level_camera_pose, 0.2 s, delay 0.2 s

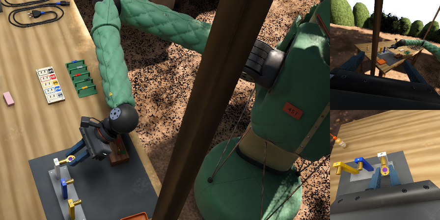R -112 1195 659, -69 65 -33, -43 0 90, 22. L 486 978 325, -94 7 34, 35 6 94, 110. Camera 1288, 12 80 58, 99 -14 0
R472799415431565467457500590022 L621745331406507534535506594110

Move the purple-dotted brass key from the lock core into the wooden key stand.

R477799417431565467457500590012
